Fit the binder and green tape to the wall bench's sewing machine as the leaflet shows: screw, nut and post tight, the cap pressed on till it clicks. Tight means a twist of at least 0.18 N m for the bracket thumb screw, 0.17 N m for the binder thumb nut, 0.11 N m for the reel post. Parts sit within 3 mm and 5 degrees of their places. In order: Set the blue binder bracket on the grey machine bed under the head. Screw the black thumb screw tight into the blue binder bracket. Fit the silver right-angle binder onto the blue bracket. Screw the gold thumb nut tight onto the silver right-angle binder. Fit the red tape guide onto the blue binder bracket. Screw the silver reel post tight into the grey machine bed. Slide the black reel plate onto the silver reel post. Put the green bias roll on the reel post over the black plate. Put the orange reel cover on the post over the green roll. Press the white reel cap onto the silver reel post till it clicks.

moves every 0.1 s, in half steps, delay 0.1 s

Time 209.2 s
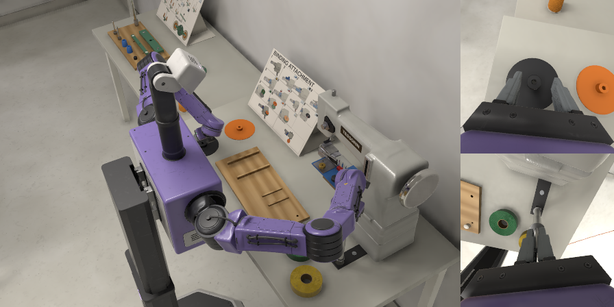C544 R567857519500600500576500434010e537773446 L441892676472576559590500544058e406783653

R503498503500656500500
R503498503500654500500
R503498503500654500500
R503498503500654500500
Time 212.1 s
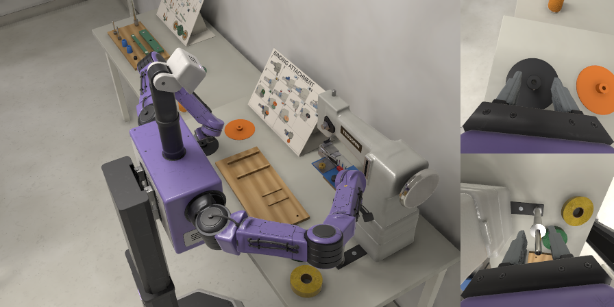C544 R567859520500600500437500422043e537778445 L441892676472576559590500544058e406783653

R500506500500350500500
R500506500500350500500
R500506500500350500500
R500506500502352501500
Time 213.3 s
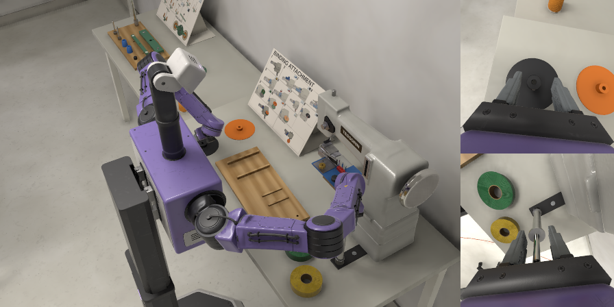C544 R567862520500600500594500533043e537773449 L441892676472576559590500544058e406783653

R501506498500350500500
R498506499500350500500
R500506500500350500500
R500506500500358500500
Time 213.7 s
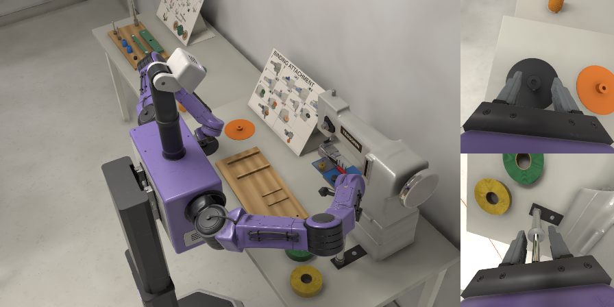C544 R567863519500600500536500593043e537772450 L441892676472576559590500544058e406783653

R500504500500398500500
hold
hold
hold
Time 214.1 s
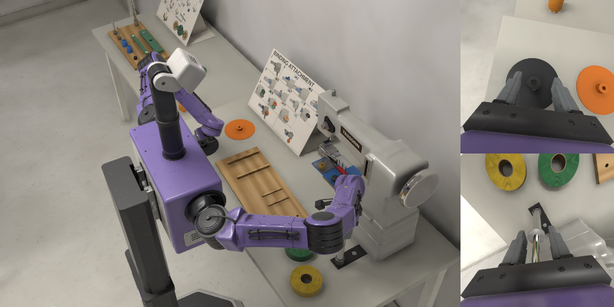C544 R567864520500600500482500598043e537771450 L441892676472576559590500544058e406783653

hold
hold
R500500500500548500460e502512496
R500500500500598500460
R499500502500636500469
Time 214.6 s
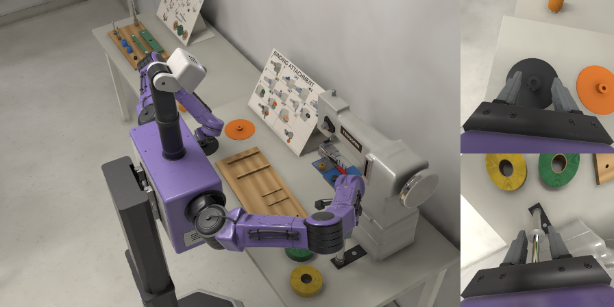C544 R567864519500600500487500599031e537772450 L441892676472576559590500544058e406783653

R499500502500648500500
R499500502500652500500
R499500502500652500500
R501500503500652500500
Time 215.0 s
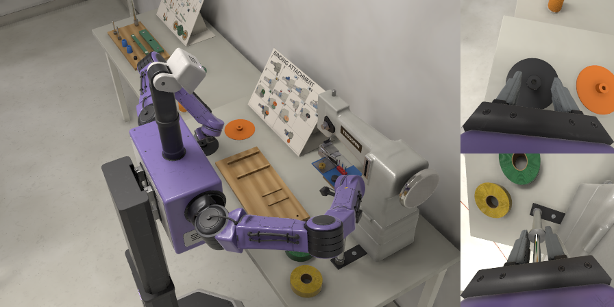C544 R567864519500600500562500578031e538774449 L441892676472576559590500544058e406783653

R501500503500652500500
R500500504500652500500
R500500504500654500500
R500500504500652500500
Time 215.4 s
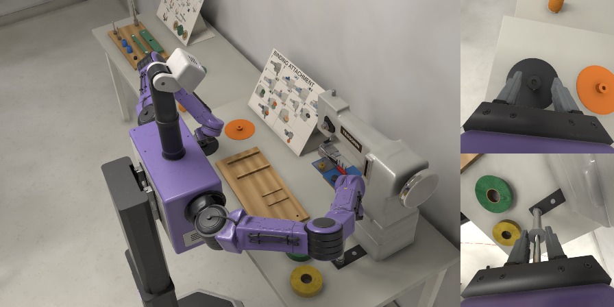C544 R567864519500600500600500502031e538775448 L441892676472576559590499544058e406783653

R501500503500652500500
R501500503501652498500
R503500503501654498500
R503500503500654500500
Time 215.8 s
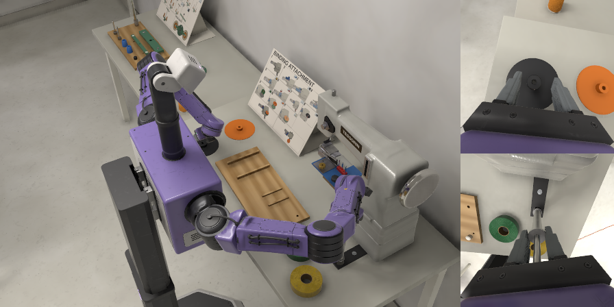C544 R567864519499600500566500425031e538777448 L441892676472576559590499544058e406783653

R503500503500652500500
R503500503498652499500
R503500503498652499500
R503500503498652499500e500518496
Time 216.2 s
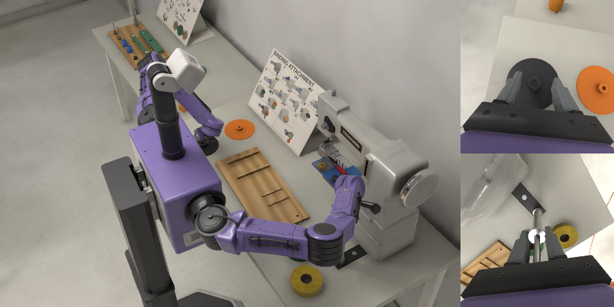C544 R567864519499600500484500401031e538779447 L441892676472576559590499544058e406783653

R502500501498652499500
R502500501500652500500
R502500501500652500500
R502500501500652500500
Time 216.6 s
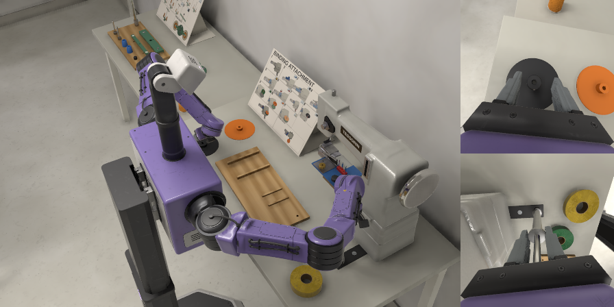C544 R567864519500600500414500449031e538781446 L441892676472576559590499544058e406784653

R502500501500644500500
R502500501500604500500
R502500501500558500500
hold
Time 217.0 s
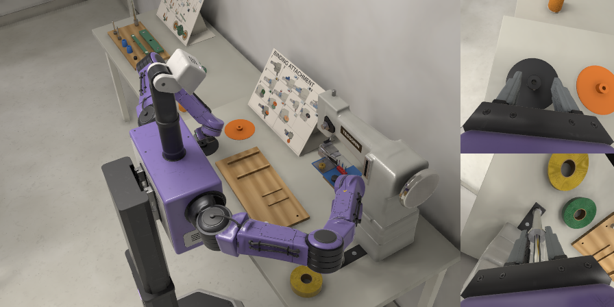C544 R567864519500600500404500527031e538784445 L441892676472576559590500544058e406784653

hold
hold
hold
R499500502500450500511
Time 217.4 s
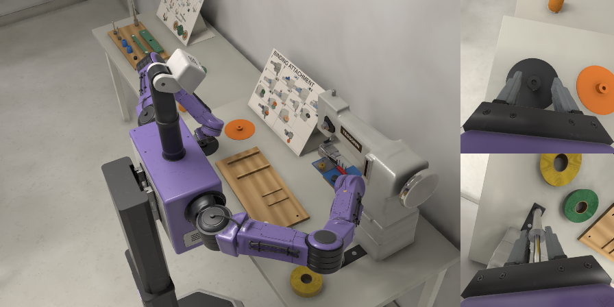C544 R567864519500600500407500537031e537784445 L441892676472576559590499544058e406784653

R499500502500400500500
R500500500500362500500
R500500500500350500500
R500500500500348500500
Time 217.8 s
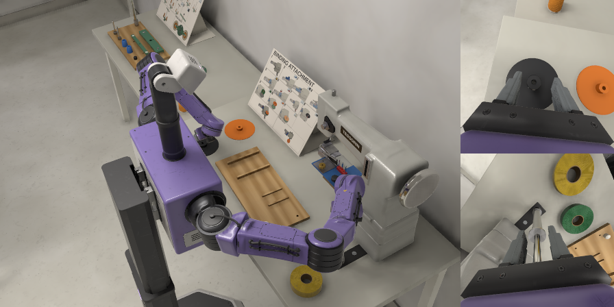C544 R567864520500600500400500495042e538782446 L441892676472576559590500544058e406784653

R500500500500348500500
R500500500500348500500
R500500500500348500500
R500500500500346500500
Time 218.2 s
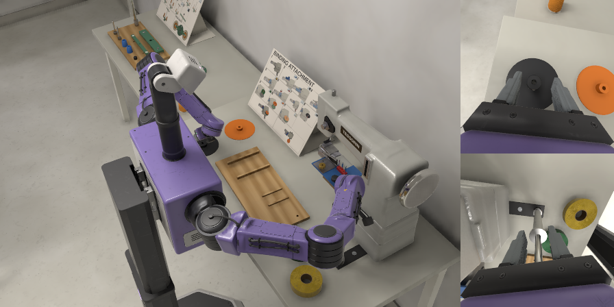C544 R567864520500600500440500420042e538780447 L441892676472576559590500544058e406784653

R500500500500346500500
R501498498500346500500
R500498500500348500500
R500500500500348500500
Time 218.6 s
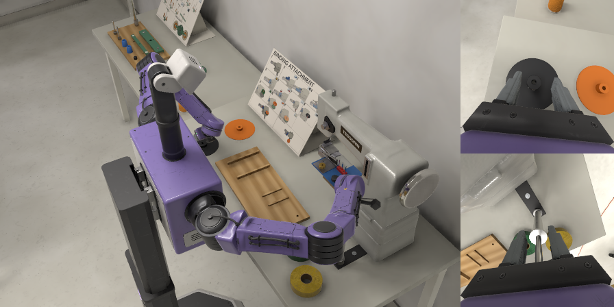C544 R567864520500600500524500403042e538777448 L441892676472576559590500544058e406784653

R500500500500348500500
R498500499499348502500e501496503
R500500500500348500500
R500500500500348500500
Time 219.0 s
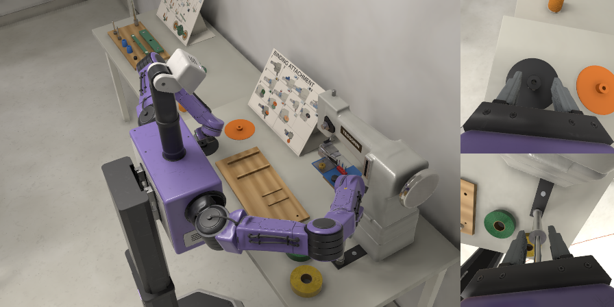C544 R567864520500600500590500457042e538776448 L441892676472576559590500544058e406784653

R501500498502346501500
R500500500500346500500
R500500500500348500500
R500500500500348500500
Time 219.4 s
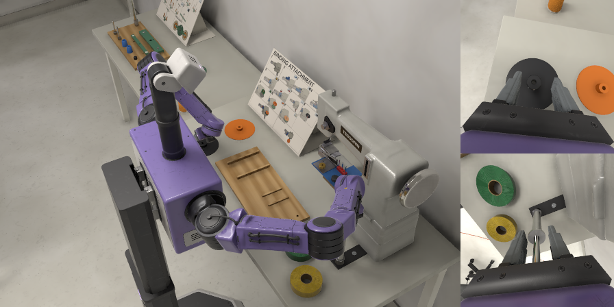C544 R567864519500600500591500542042e538774449 L441892676472576559590500544058e406783653

R500500500499348502500
R501498498499348502500
R500498500500356500500
R500500500500396500500
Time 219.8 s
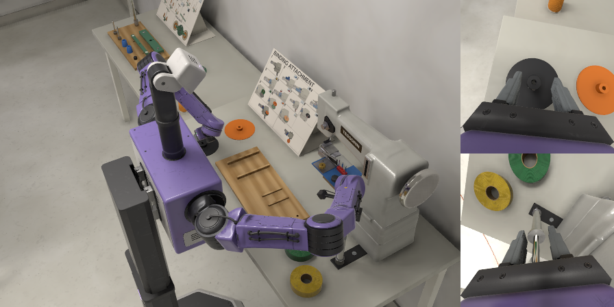C544 R567864520500600500526500597042e538773450 L441892676472576559590500544058e406783653

R498500499500442500500
R500500500
hold
R500500500
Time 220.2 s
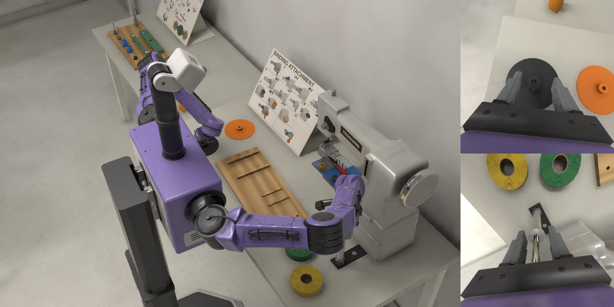C544 R567864519500600500480500598042e538772450 L441892676472576559590500544058e406783653

hold
R500500500500528500460
R500500500500574500460
R500500500500618500468
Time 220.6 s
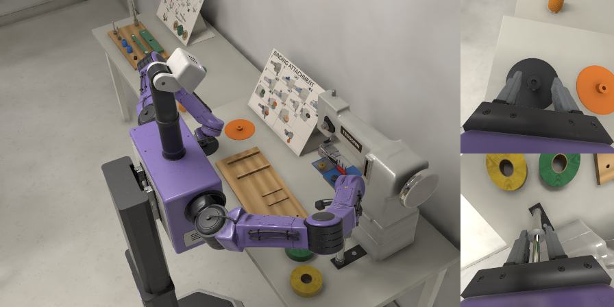C544 R567864519500600500487500599031e538772450 L441892676472576559590500544058e406783653

R499500502500642500500
R499500502500650500500
R499500502500652500500
R498500504500654500500
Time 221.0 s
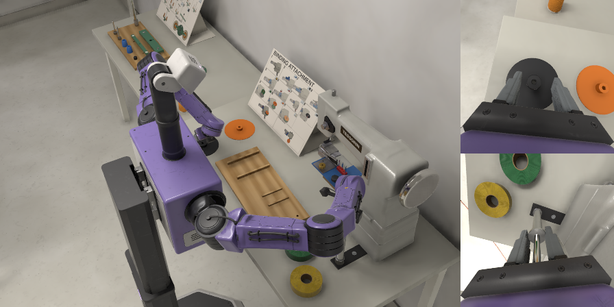C544 R567864519500600500561500579031e538773450 L441892676472576559590500544058e406783653

R498500504500654500500e501514494
R500500504500654500500
R500500504500652500500
R500500504500652500500
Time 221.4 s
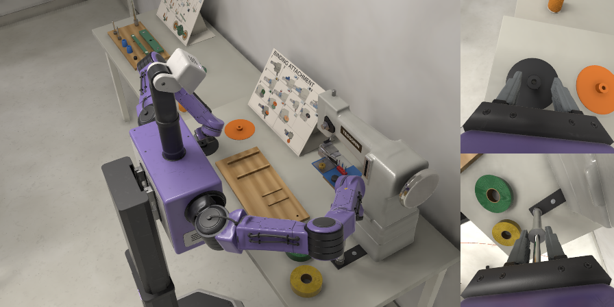C544 R567864519500600500600500503031e538775449 L441892675472576559590499544058e406783653

R500500504500654500500
R502500505500654500500
R503500503501654498500
R503500503501652498500
